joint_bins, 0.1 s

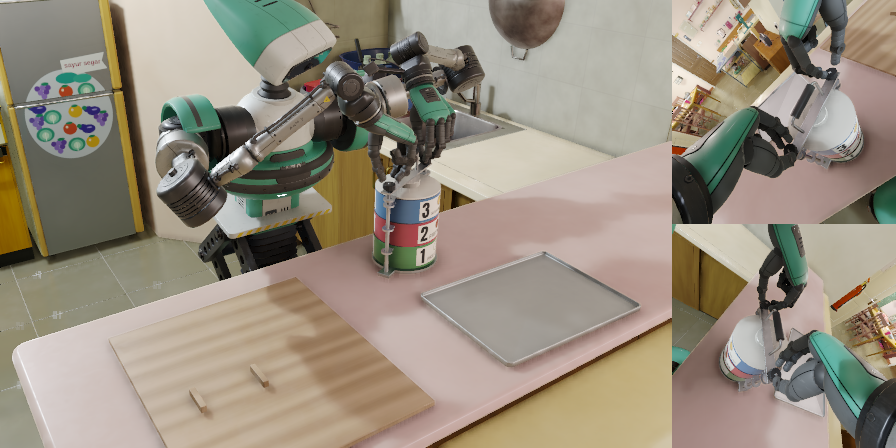R joints 96 22 -55 96 98 -88 -8, 430 49 223, 0 0 -100, 11 99 0, 14, tips 15 32 124, 23 61 125, 6 61 125, -10 40 66, -22 39 59. L joints 149 75 -100 138 97 -87 57, 360 193 214, 0 1 -100, -99 12 0, 13, tips 17 -32 124, 24 -61 125, 6 -58 122, -10 -40 66, -21 -39 60. Torso joints 227. Base. Camera 1362 -645 701, -76 47 -45, 53 85 -1

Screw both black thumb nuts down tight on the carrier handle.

128 128 128 129 128 128 128 37 128 128 128 128 128 128 128 128 128 128 128 128 128 128 128 130 124 130 126 129 123 135 39 128 128 128 128 128 128 128 128 128 128 128 128 128 128 128 128 128 128 128
